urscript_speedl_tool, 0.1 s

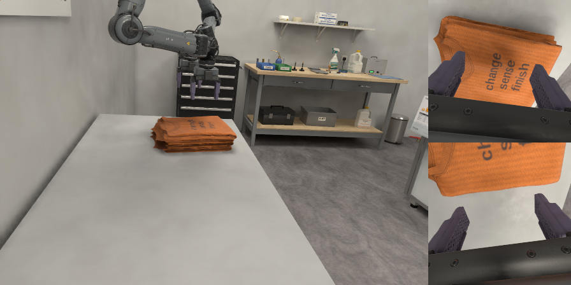R -17 299 1364, 1 100 0, 96 -1 29, 94. L -99 297 1583, 0 100 0, 96 0 29, 93. Base. Camera 1344, 3 35 94, 100 -8 0

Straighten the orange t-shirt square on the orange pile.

speedl(in_tool([0.027, -0.118, 0.040, -0.20, -0.02, -0.01]), a=5) # right
rq_move(20) # right
speedl(in_tool([0.000, 0.000, 0.000, 0.00, 0.00, 0.00]), a=5) # left
rq_move(3) # left
set_base([0.000, 0.000, 0.00])
